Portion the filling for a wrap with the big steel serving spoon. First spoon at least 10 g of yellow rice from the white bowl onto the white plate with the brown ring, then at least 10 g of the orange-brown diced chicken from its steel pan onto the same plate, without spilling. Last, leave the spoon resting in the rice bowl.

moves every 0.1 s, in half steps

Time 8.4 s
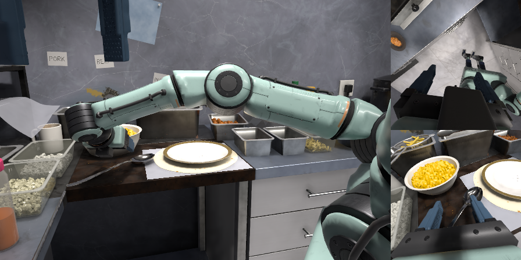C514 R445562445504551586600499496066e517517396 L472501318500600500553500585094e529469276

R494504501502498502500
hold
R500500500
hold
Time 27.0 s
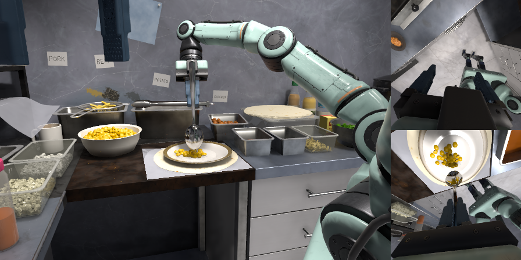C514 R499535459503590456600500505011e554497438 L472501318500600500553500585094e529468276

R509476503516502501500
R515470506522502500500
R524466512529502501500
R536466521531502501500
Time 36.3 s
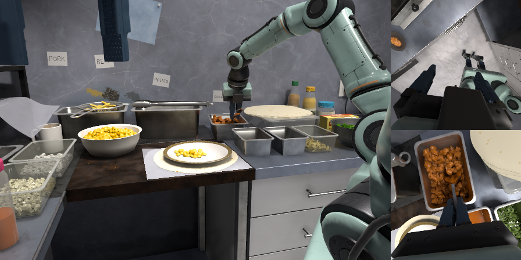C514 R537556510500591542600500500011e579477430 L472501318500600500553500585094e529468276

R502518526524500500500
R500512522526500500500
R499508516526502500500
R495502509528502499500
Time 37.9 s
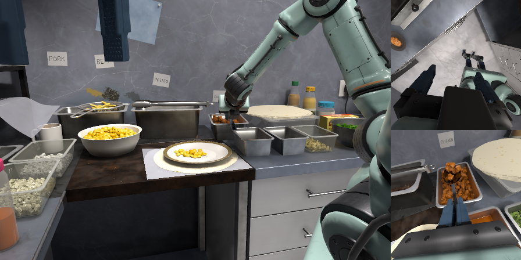C514 R532554505500555584600500500011e575472421 L472501318500600500553500585094e529468276

hold
hold
hold
hold
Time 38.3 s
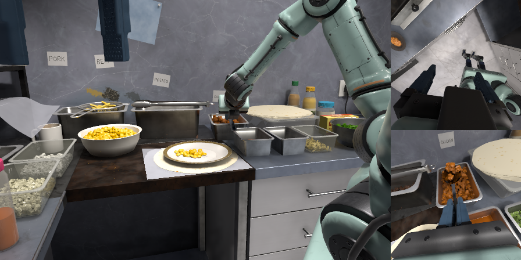C514 R532554505500555584600500500011e575472421 L472501318500600500553500585094e529468276

hold
R499498494
R496498488502500498500
R491498479501502496500
R487496470501502494500
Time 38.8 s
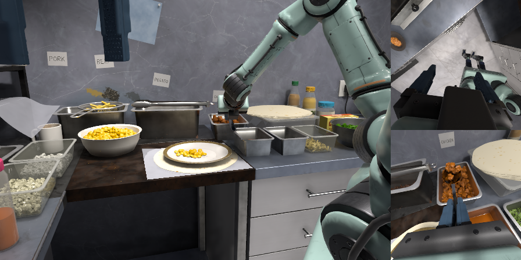C514 R531553502501554584600499499011e575471420 L472501318500600500553500585094e529468276

R481496457501502494500
R477494447501502494500
R472494438501504492500
R469494432501504492500
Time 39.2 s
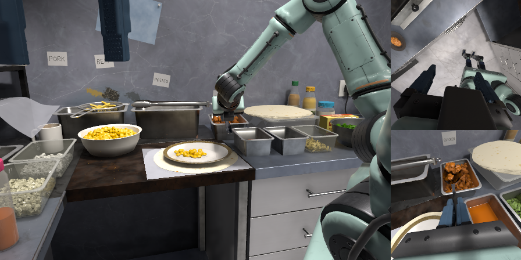C514 R526552492506554584600494497011e573471418 L472501318500600500553500585094e529468276

R466496427501504494500
R465498423499504496500
R465500421500504498500
R465502421
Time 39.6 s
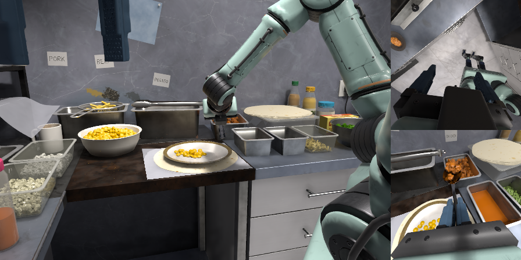C514 R520552477509554584600492495011e569470414 L472501318500600500553500585094e529468276

R465506421500502500500
R467510420
R467514422498502500500
R467516424496502501500
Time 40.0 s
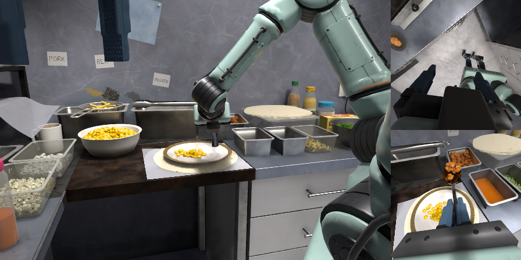C514 R514554462510555583599492494011e563471410 L472501318500600500553500585094e529468276

R470518428494502501500
R472522430494502501500
R473524435490502504500
R476522439488500504500
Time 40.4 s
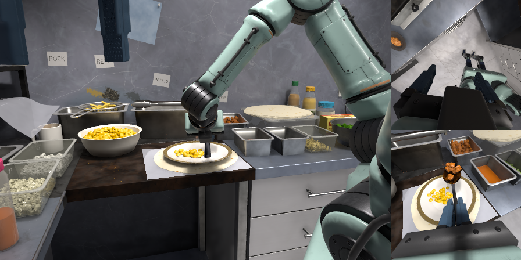C514 R508558449510559580599493493011e557472406 L472501318500600500553500585094e529468276

R480520449483500507500
R483516456479500507500
R487510468475502508500
R490502477471502509500
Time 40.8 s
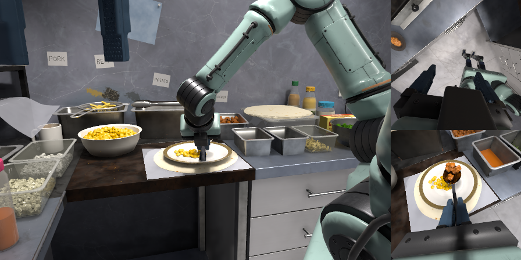C514 R505561441508570571600496493011e557472406 L472501318500600500553500585094e529468276

R496494488467502509500
R499486496463500508500
R501478504461500506500
R499472508458500505500
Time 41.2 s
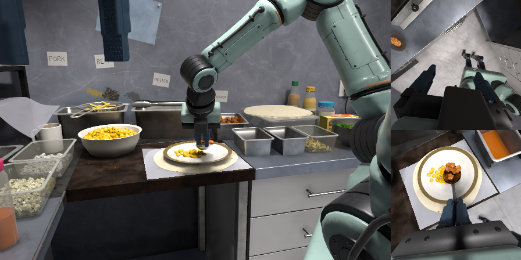C514 R505558440504586551600499493011e566469410 L472501318500600500553500585094e529468276

R500470512458502505500
R501468516458502505500
R501464518460500504500
R501462520460500502500
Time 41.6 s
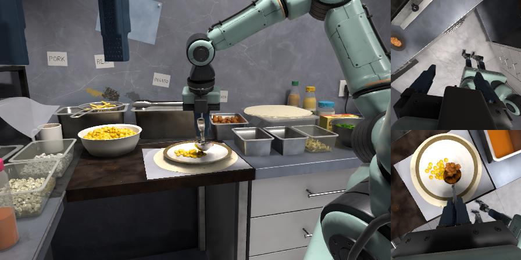C514 R505552443502597526600500493011e572469414 L472501318500600500553500585094e529468276

R502462522458500503500
R502464526458500503500
R503464528458500505500
R503466528460500504500
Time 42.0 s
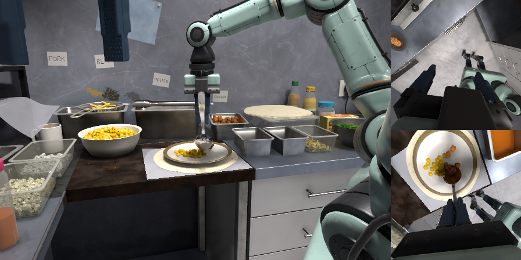C514 R506545448500600498600500492011e573471419 L472501318500600500553500585094e529468276

R503466528458500505500
R503468528458500503500
R501472530458500503500
R501474530460500502500
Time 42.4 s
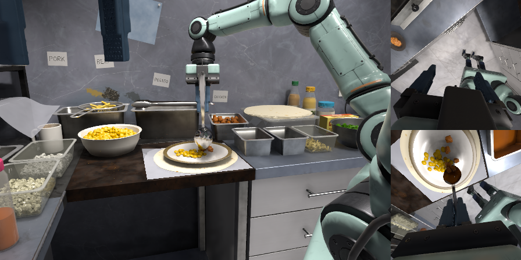C514 R506539453498595470600500492011e568477426 L472501318500600500553500585094e529468276

R503478528462500504500
R504482524466498503500
R501486520472500503500
R501490516476500502500
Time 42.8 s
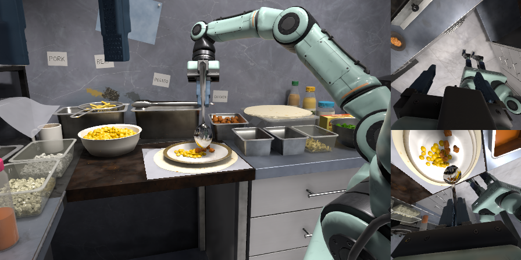C514 R506535458497587451600500493011e562486434 L472501318500600500553500585094e529468276

R500494510484500501500
R501496506490500500500
R501498504494500501500
hold
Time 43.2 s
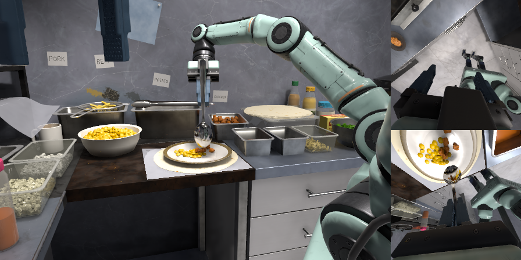C514 R506535459496583445600500493011e560491437 L472501318500600500553500585094e529468276

hold
hold
R497494492504498499500
R493488485508498499500
R489478471516494499500
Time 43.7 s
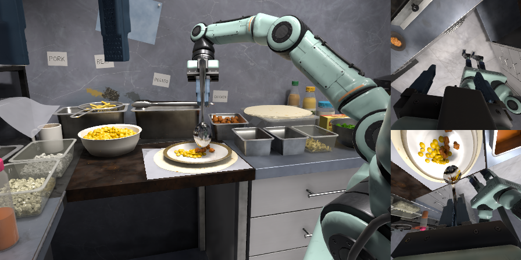C514 R506534458497584446600500494011e560490436 L472501318500600500553500585094e529468276

R486472462522492498500
R475468456528488499500
R465468457532484499500
R454472467535480500500
